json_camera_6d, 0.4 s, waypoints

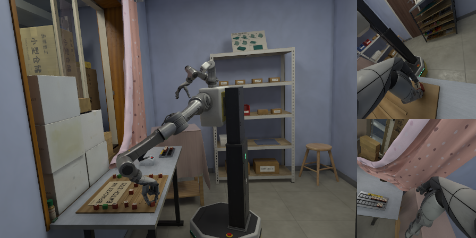R 41 -199 2146, 7 99 14, -90 0 43, 104, tips 9 -10 133, 25 112 135, 7 113 135, -11 113 131. L -133 409 1172, 7 99 14, -80 14 -58, 7, tips 16 -35 134, 18 -68 135, 7 -47 72, -11 -44 64. Base. Camera 598, -7 -99 -14
{"right": {"position": [0.041, -0.199, 2.146], "rotation": [-0.422, 0.161, -0.892, -0.904, 0.003, 0.428], "gripper": 0.104, "thumb": [0.009, -0.010, 0.133], "index": [0.025, 0.112, 0.135], "middle": [0.007, 0.113, 0.135], "ring": [-0.011, 0.113, 0.131]}, "left": {"position": [-0.133, 0.409, 1.172], "rotation": [0.590, 0.076, -0.804, -0.805, 0.142, -0.577], "gripper": 0.007, "thumb": [0.016, -0.035, 0.134], "index": [0.018, -0.068, 0.135], "middle": [0.007, -0.047, 0.072], "ring": [-0.011, -0.044, 0.064]}, "base": [0.000, 0.000, 0.000]}

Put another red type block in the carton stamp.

{"right": {"position": [0.041, -0.199, 2.146], "rotation": [-0.422, 0.159, -0.892, -0.904, 0.003, 0.428], "gripper": 0.104, "thumb": [0.009, -0.010, 0.133], "index": [0.025, 0.112, 0.135], "middle": [0.007, 0.113, 0.135], "ring": [-0.011, 0.113, 0.131]}, "left": {"position": [-0.133, 0.410, 1.173], "rotation": [0.589, 0.075, -0.804, -0.805, 0.141, -0.577], "gripper": 0.000, "thumb": [0.018, -0.053, 0.127], "index": [0.020, -0.049, 0.129], "middle": [0.007, -0.048, 0.068], "ring": [-0.011, -0.045, 0.061]}, "base": [0.000, 0.000, 0.000]}
